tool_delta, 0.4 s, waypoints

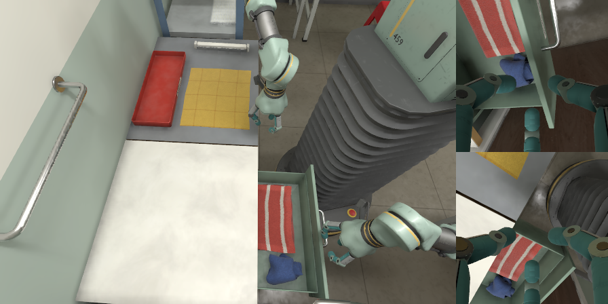R 126 666 481, 0 100 0, 100 0 -6, 41, tips 0 -28 146, 25 15 146, -25 14 147. L 295 735 105, -23 97 0, 96 23 19, 41, tips 0 28 147, 24 -14 146, -25 -14 146. Base. Camera 1556, -1 88 48, 100 1 0

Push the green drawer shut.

R500501500500500500501t500500500i500500500m500500500 L458554536509503527499t500500500i500500500m500499500 B500500500
